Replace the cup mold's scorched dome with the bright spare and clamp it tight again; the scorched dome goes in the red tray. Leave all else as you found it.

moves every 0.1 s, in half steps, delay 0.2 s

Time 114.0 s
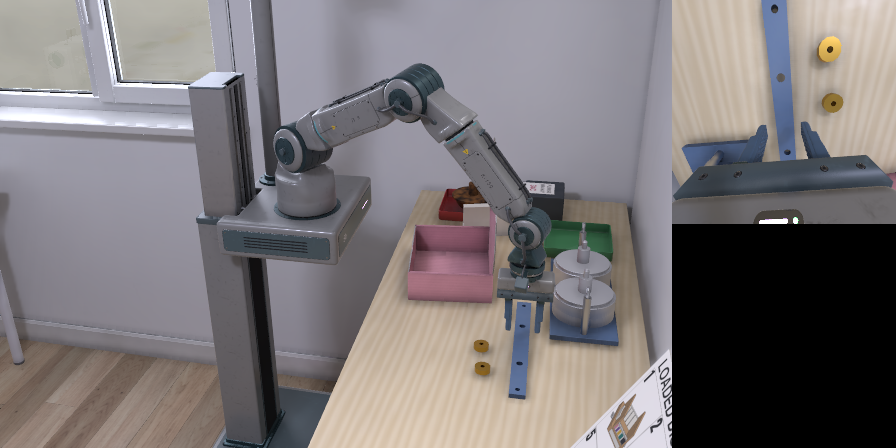C525 R592724596500600501403500524048e538604628

R502500500
hold
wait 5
R498516500
R498530500
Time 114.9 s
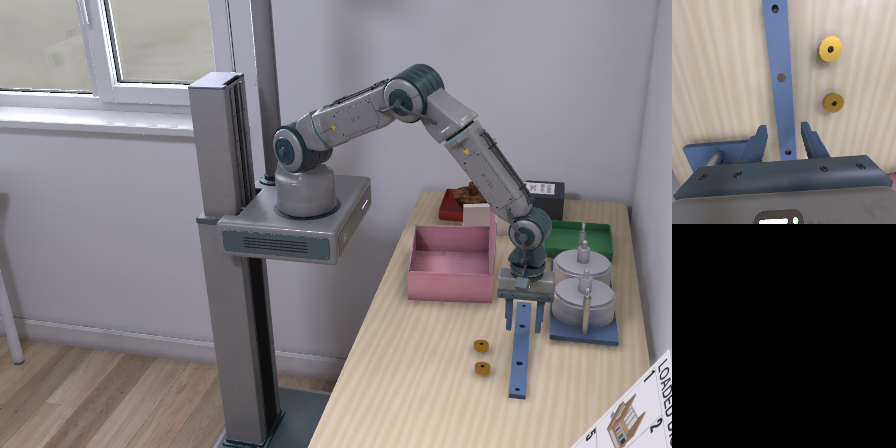C525 R592724596500600501403500524048e538604628

R498540502
R500538500498500500500
R498538500
R498534500
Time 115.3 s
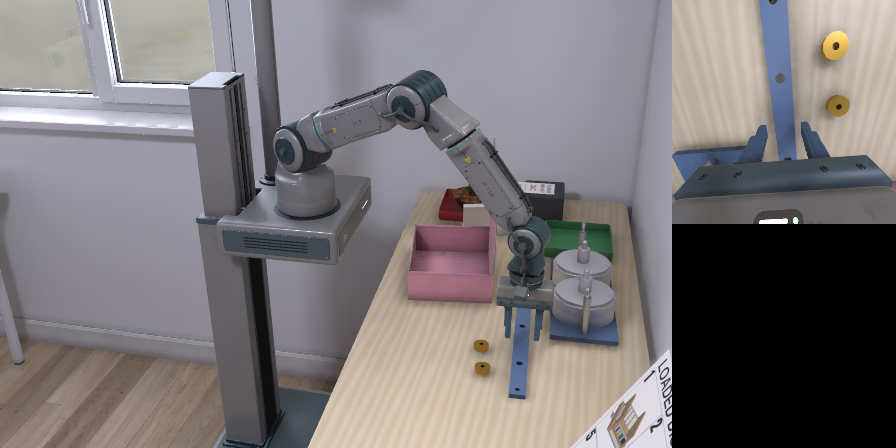C525 R592731596500600500403500524048e540608627

R498520500
hold
hold
hold
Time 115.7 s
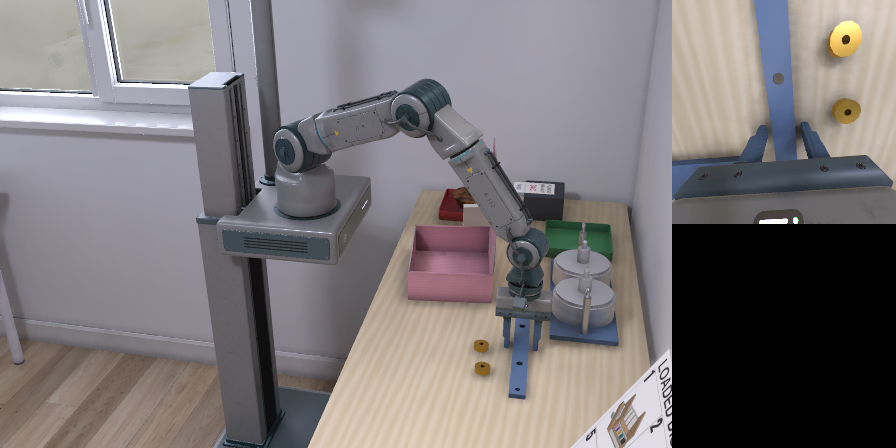C525 R592735596500600500403500524048e541611626

R500500498
R500500498500502500460
R500500500500502500460
R500500500500500500460
R500500500500500500490
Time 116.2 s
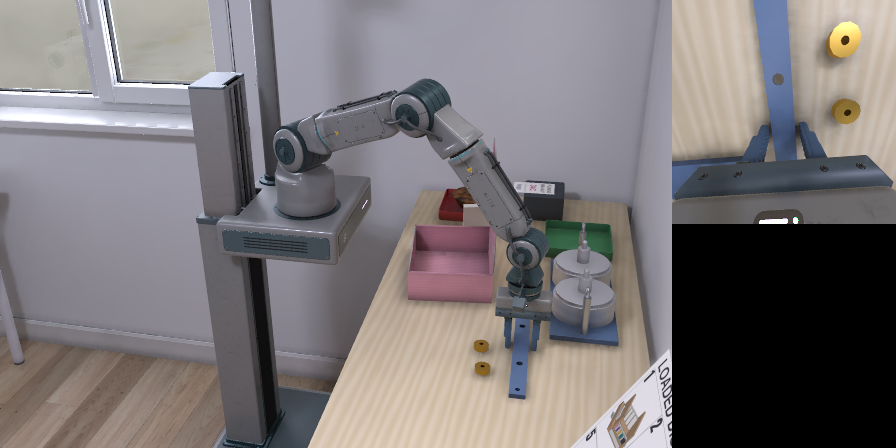C525 R592735596500600500403500525031e541611626

R500500500500500500490
R500500500500500500490
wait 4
R500476502
R505450505
R518422521
R530412539
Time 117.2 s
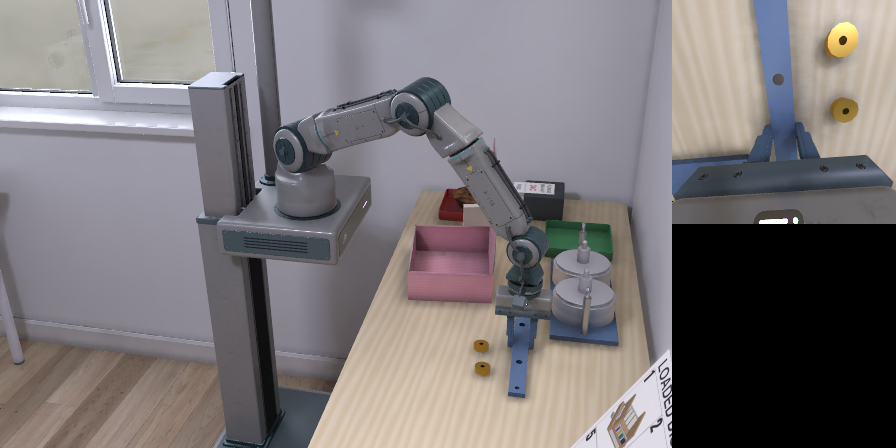C525 R592731596500600500403500525031e540608627

R546410558
R559416570
R568426576
R573434579
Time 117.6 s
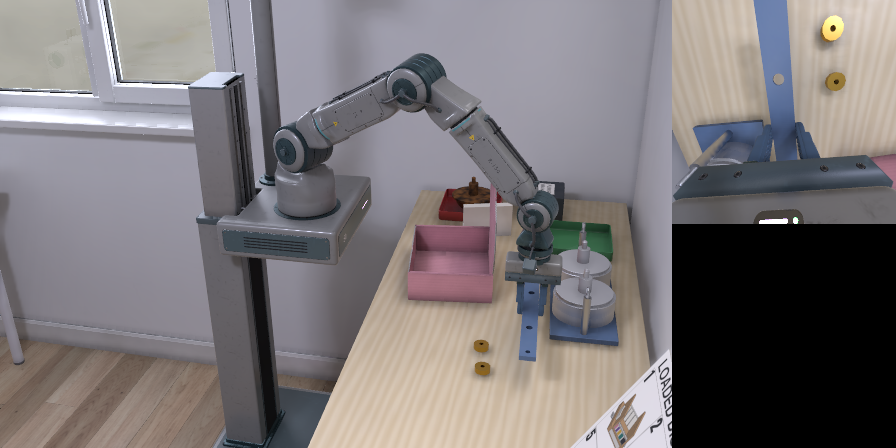C525 R600714607500600500403500524031e540598636

R575442581
R579446580500500498500
R586454581
R587464578
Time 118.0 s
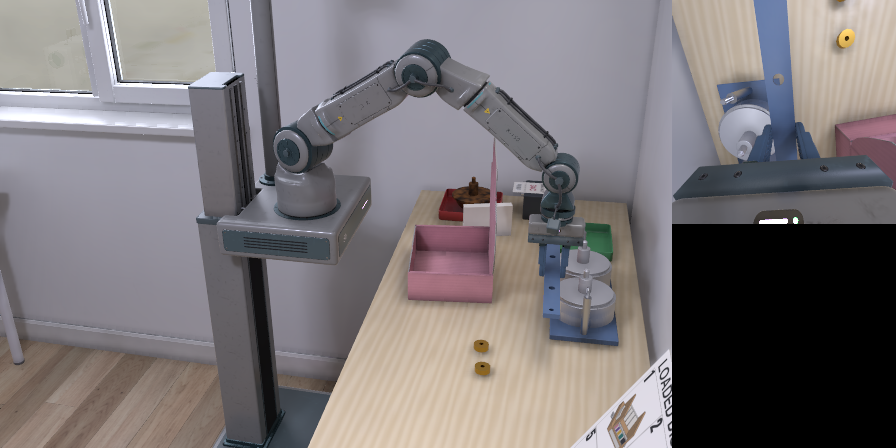C525 R615702623500600500403500525031e545595646

R582480573
R571496561
R551512541
R529522521
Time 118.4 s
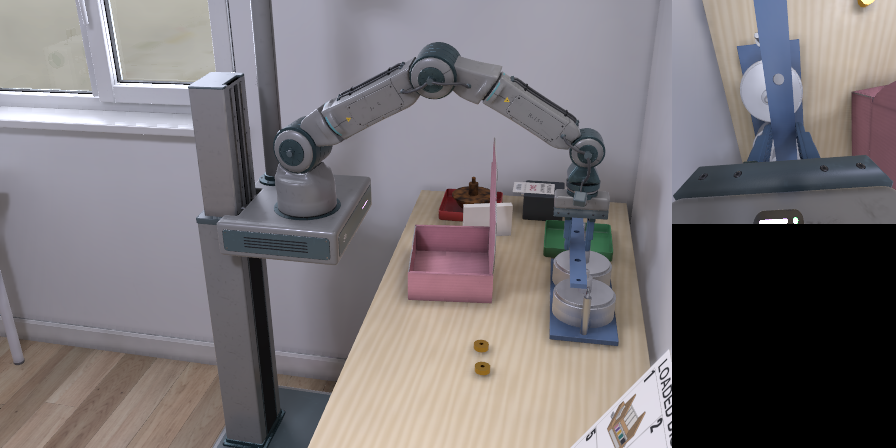C525 R631698637500600499403500525031e553601654

R509518506
hold
hold
hold
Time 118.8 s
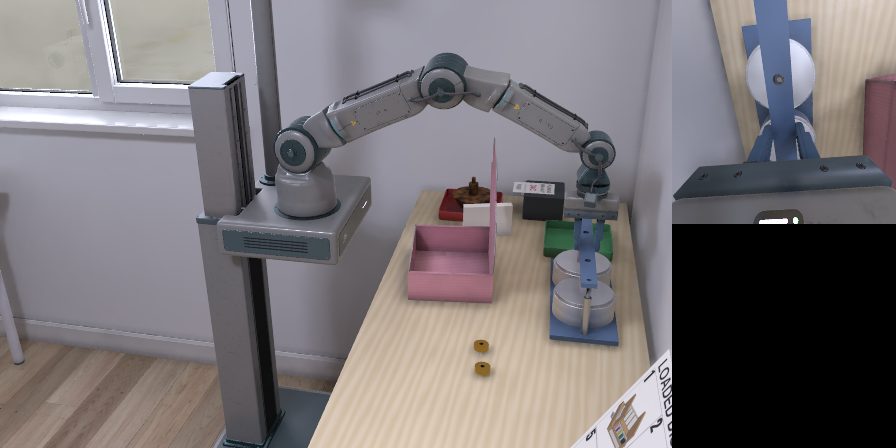C525 R635701640500600500403500525031e556606655

R500498500
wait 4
R500502500
R500508502500498500500
R500512502500496500500
R500510502
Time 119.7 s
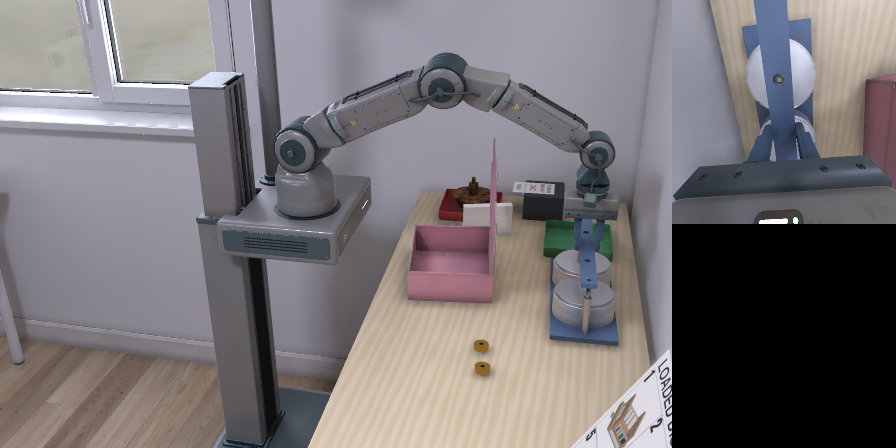C525 R635702640500600500403500525031e556606655

R500506500500500500500
R500506500502502500500
R500506500
R498508500500500500500
